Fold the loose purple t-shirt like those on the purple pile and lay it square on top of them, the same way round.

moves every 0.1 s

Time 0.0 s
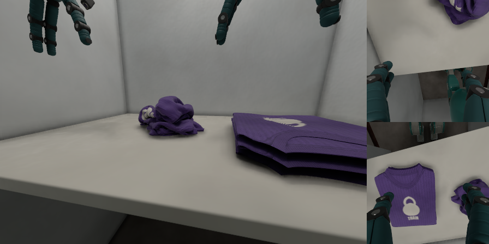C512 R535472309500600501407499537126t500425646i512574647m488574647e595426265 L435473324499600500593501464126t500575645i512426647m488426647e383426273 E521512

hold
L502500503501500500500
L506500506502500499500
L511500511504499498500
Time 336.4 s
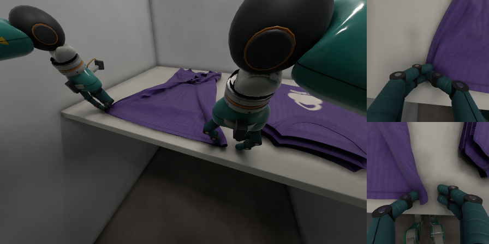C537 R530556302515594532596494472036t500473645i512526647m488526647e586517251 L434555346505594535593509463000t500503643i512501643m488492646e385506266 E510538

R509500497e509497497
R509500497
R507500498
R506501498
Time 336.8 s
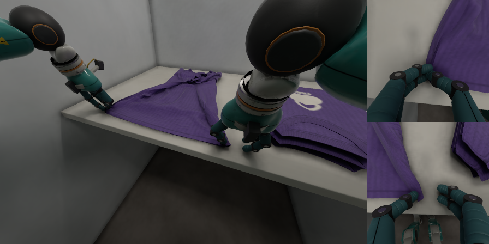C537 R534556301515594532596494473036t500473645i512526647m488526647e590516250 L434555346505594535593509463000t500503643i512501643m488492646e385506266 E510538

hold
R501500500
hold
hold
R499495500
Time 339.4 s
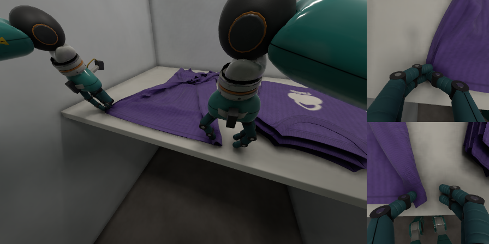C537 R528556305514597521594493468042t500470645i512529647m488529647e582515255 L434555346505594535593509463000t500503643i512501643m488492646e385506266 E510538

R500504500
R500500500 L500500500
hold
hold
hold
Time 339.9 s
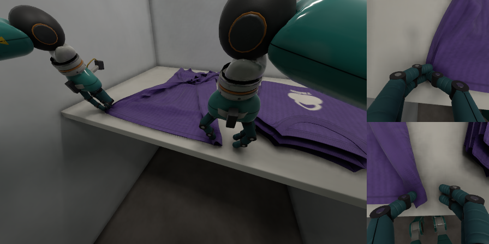C537 R528556305514597521595493468042t500470646i512529647m488529647e582515255 L434555346505594535593509463000t500503643i512501643m488492646e385506266 E510538

Rt500498501
hold
Lt500478485i500513492m500523488
R500501500t500499500 Lt500483489i500509495m500518491
R500502500 Lt500488494i500505498m500514494
Lt500491496i500502499m500511496
R500502500t500501500i500499500m500499500
Rt500503499i500497499m500497499 Li500504498m500512495
R500503500t500501500i500498500m500498500 Lt500490495
Rt500506499i500495499m500495499 Li500505498
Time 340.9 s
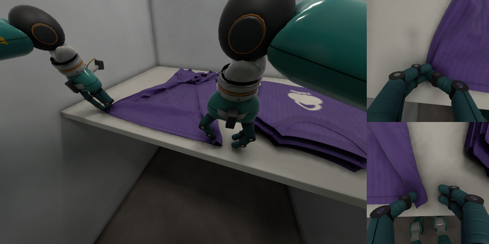C537 R528557305513597521595494468038t500472645i512527646m488527646e582515255 L434555346505594535593509463000t500503643i512499644m488492647e385506266 E510538

R501502500t500515496i500489497m500489497 Lt500489494m500513494
Rt500501500i500498500m500498500 Li500506497
Rt500498502 Lt500488494i500507497m500514494
Rt500494503 Lt500485491i500509495m500517492
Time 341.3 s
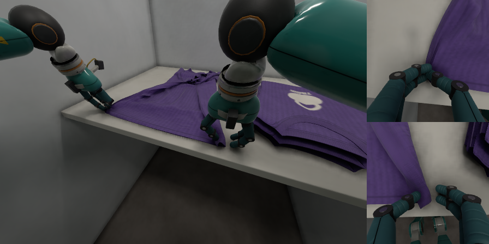C537 R528557305514597521595494468028t500478644i512523646m488523646e582515255 L434555346505594535593509463000t500503643i512499644m488492647e385506266 E510538

R500502500t500497502i500500501m500500501 Lt500484491
Rt500501500i500498500m500498500 Lt500488494i500506497m500514494
Rt500500501i500499500m500499500 Lt500490495i500504498m500512495
Rt500504499i500496499m500496499
Rt500499501i500499500m500499500 Lt500487493i500507497m500515494
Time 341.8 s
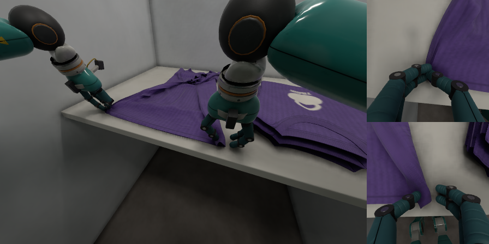C537 R528557305513597521595494468026t500479644i512522646m488522646e582515255 L434555346505594535593509463000t500503643i512499644m488492647e385506266 E510538

R501502500t500502500i500497500m500497500 Lt500485492i500509496m500516493
Rt500512496i500490497m500490497 Lt500482489i500511494m500519491
Rt500500501i500499500m500499500 Lt500479487i500513493m500521489
Rt500508498i500493498m500493498 Lt500477484i500515491m500524487
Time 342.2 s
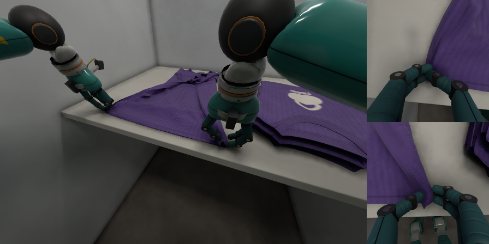C537 R528557305513597521595494468013t500485643i512516645m488516645e582515254 L434555346505594535593509463000t500503643i512500644m488492647e385506266 E510538

Rt500497502i500502501m500502501 Lt500475482i500517490m500526486
R500502500t500506499i500495499m500495499
Rt500513495i500490497m500490497
Rt500511496i500491497m500491497 Lt500476483
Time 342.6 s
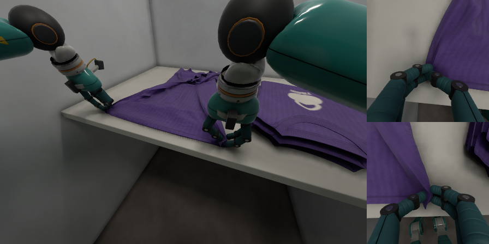C537 R528557305514597521595494468002t500492641i512510644m488511644e582515254 L434555346505594535593509463000t500502643i512501643m488492647e385506266 E510538

Rt500505499i500495499m500495499
Rt500500501i500500501m500499501
R500502500t500498501i500501501m500500501
Rt500497502i500501501m500501501
Rt500497502i500501501
Rt500497502i500501501
R500502500t500496502i500501501m500502501
Rt500495503i500502501m500503502
Rt500494503i500502501m500503502
Rt500496502i500500501m500502501
R500502501t500500501i500497499m500500501
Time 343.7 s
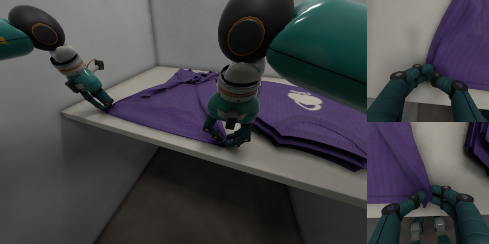C537 R528557305514597521594494468006t500489644i512514647m488512646e582515255 L434555346505594535593509463000t500502643i512501643m488492647e385506266 E510538

Rt500505499i500493498m500496499
Rt500511495i500488495m500491496
R501502500t500518491i500484493m500485493
R501501500t500521488i500483492m500482492
Rt500522487i500482491m500481491
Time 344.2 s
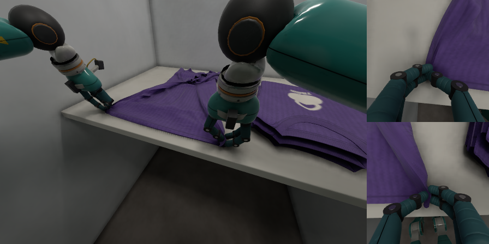C537 R528557305514597521595493468000t500493643i512508645m488509645e582515255 L434555346505594535593509463000t500502643i512501643m488492647e385506266 E510538

R500502500t500524485i500480490m500479490
Rt500525484i500479489
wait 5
R501503500
hold
R500502500
hold
hold
R500500500 L500499500
R500499500 L500497500
R499496501 L501493500t500478485i500514491m500524487
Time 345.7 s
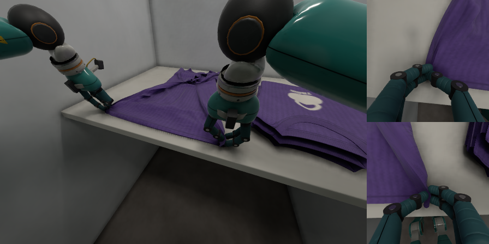C537 R528557305514597521594493468000t500493643i512508645m488509645e582515255 L434554346505594534593509463000t500502643i512501643m488492647e385505266 E510538

R498493501t500523486i500481490m500481490 L502491499t500483490i500510495m500519491
R496491501t500518490i500485493m500485493 L502490498t500488494i500505498m500515494
R496491501t500512494i500490496m500490496 L502489497t500491495i500503498m500513494
R496491502t500509496i500492497m500492497 L503489497t500490495i500504498m500513494
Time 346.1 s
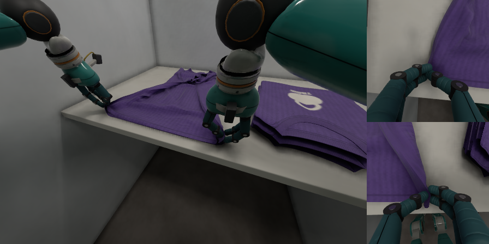C537 R527553305514597521594493468000t500492643i512509645m488509645e581514256 L434550345505594535593509463000t500502643i512500644m488492647e384504267 E510538

R495491502 L504490497
R495492502 L504491497
R496493501 L504492497
R495494502i500491496 L505494496
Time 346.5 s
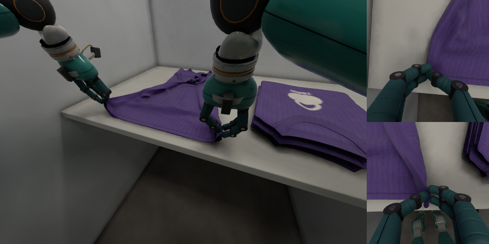C537 R525550306514597521594493468000t500492643i512509645m488509645e579513258 L436546343505594535593509463000t500502643i512499644m488492647e384502267 E510538

R494495502t500510495m500492497 L506494496
R494495502 L506494496
R494495502 L507494496
R494496502 L508495496
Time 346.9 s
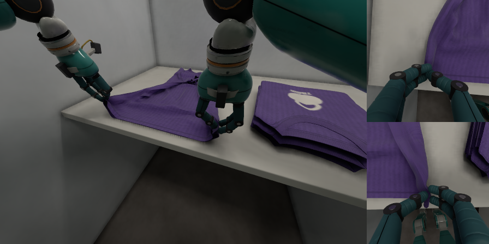C537 R522547307514597521595493468000t500492643i512509645m488509645e576512260 L439543341505594535593509463000t500502643i512499644m488492647e384502268 E510538

R493496503 L509495495
R492496503 L509495495
R492496503 L509496495
R492497503 L510497494
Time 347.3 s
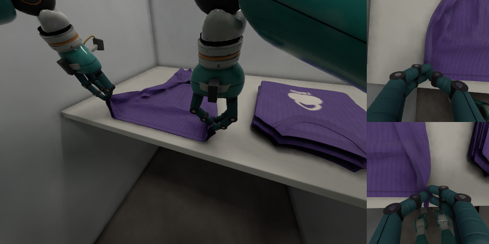C537 R519546308514597521594493468000t500492643i512509645m488509645e573511261 L442541339505594535593509463000t500502643i512499644m488492647e385502269 E510538

R492497503 L510496494
R492497503 L509497495
R492498503e494495505 L510498495
R492499502500499500500 L510499494
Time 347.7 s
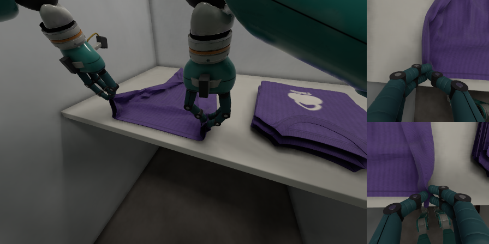C537 R515544310514597521594493468000t500492643i512509645m488509645e570509263 L447539337505594535593509463000t500502643i512499644m488492647e387502271 E510538

R492500502501498500500 L509500494500501500500
R492501503501497499500 L509501495500502500500e505506500
R492501503501497499500 L510502495500502500500
R492501503502497499500 L510502495500502500500
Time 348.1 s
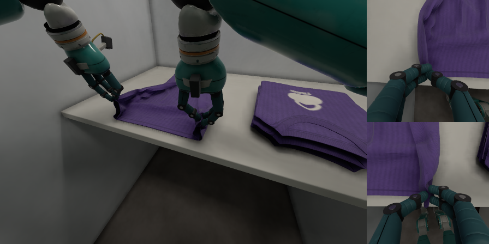C537 R512544311514596522596493471000t500492643i512509645m488509645e567508265 L451540334505594535592509461000t500502643i512499644m488492647e389504271 E510538

R491503502502496499500 L510503495500502500500
R491503502502496499500 L510503495500503500500
R492502503501496499500 L510503495
R492502503501497499500 L510503496500502500500
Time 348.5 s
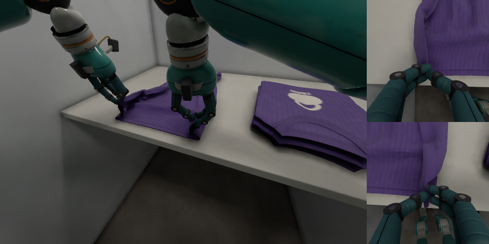C537 R508546312514596525597492477000t500492643i512509645m488509645e565507265 L455541332507594535590509458000t500502643i512499644m488492647e390505272 E510538

R492503503502497499500 L509504496500502500500
R493504502502496499500 L508505496500502500500
R493504502501497499500 L508505496500502500500
R494504502501498499500 L508505496
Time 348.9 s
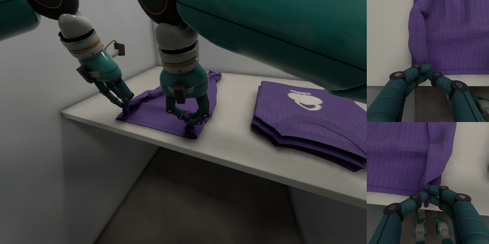C537 R505547313515595528598490481000t500492643i512509645m488509645e562507266 L459543330507594534589509455000t500502643i512499644m488492647e392507272 E510538

R494505502 L507505497
R494506502500500500500 L506507497
R494507502 L506509496
R495507502 L505510497
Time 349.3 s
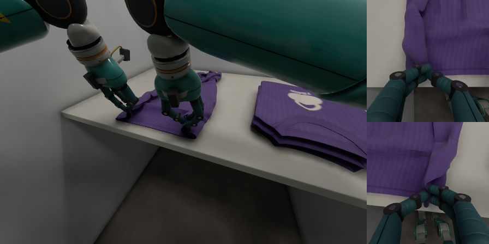C537 R502549314515595529598490482000t500492643i512509645m488509645e560508266 L462546328508594534589509455000t500502643i512499644m488492647e394509272 E510538

R496508501 L505510497
R496508501 L505509497
R496508501 L504509498
R497506501 L502507499
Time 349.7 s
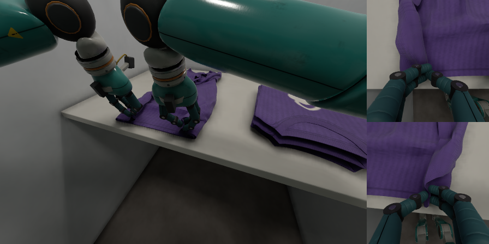C537 R501553315515595529598490482000t500492643i512509645m488509645e558509265 L464550327508594534589509455000t500502643i512499644m488492647e395511271 E510538

R498504501 L501505499
hold
hold
hold
L500500500500500501500
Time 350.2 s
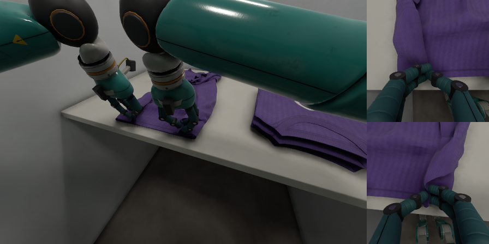C537 R500554315515595529598490482000t500492643i512509645m488509645e557509265 L464551327508594534589509455000t500502643i512499644m488492647e395511271 E510538

hold
R500500499
R498500498 L500500499
R497501497 L501501498
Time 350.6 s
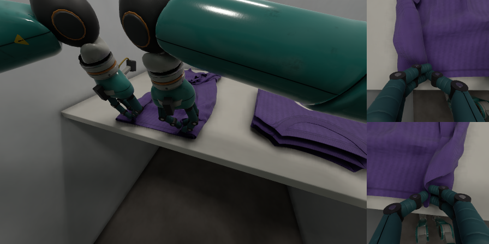C537 R500554315515595529598490482000t500492643i512509645m488509645e557509265 L464551327507594534589510455000t500502643i512499644m488492647e395511271 E510538

R497501497e499498501 L501501498
R497500497 L501501498
R497499497 L501501498
R496501496 L501501497
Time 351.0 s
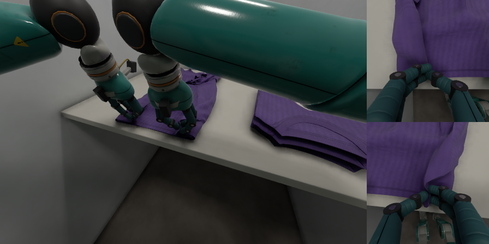C537 R499554314515595529598490482000t500492643i512509645m488509645e557509265 L464552326507594534589510455000t500502643i512499644m488492647e395512271 E510538

R496500496
R497500497 L500501498
R497500497 L501501498
R497500497
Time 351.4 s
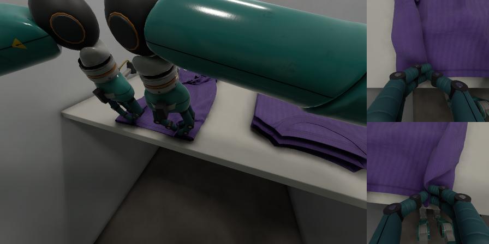C537 R497554312515595529598490482000t500492643i512509645m488509645e556509265 L465552325507594534589510455000t500502643i512499644m488492647e395512271 E510538

hold
L500500499
hold
hold
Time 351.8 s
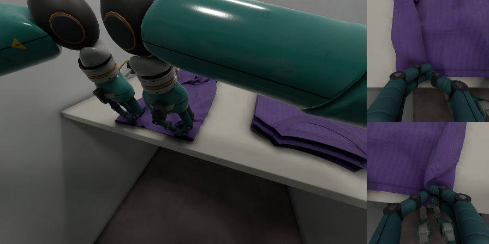C537 R497554312515595529598490482000t500492643i512509645m488509645e555509265 L465552325507594534589510455000t500503643i512499644m488492647e395512271 E510538

hold
Rt500509496i500492497m500493497 Lt500492496i500504498m500511495
Rt500503499i500497499m500497499 Lt500499499i500499500m500506497
Rt500496502i500503501m500502501 Lt500507501i500492502m500499499
Rt500494502i500504501m500504501 Lt500510502i500490502m500497499
Rt500493502i500505501m500505501 Lt500510502m500495500
Rt500496501i500503501m500503501 Lt500505501
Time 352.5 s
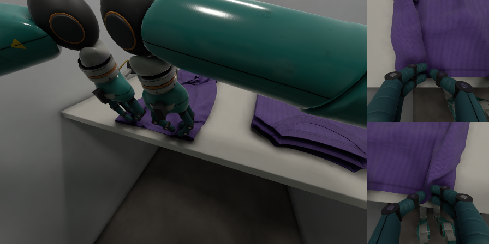C537 R497554312515595529598490482010t500486645i512513647m488513646e555509265 L465552325507594534589510455005t500512645i512490646m488489646e395512271 E510538

Rt500495500i500505500m500505500 L501500500t500505501i500495501m500495501
R498500501m500503500 L502500500
R497500501t500494500i500506500m500506500 L503500499t500505500i500494500m500495500
R497500501 L503500499
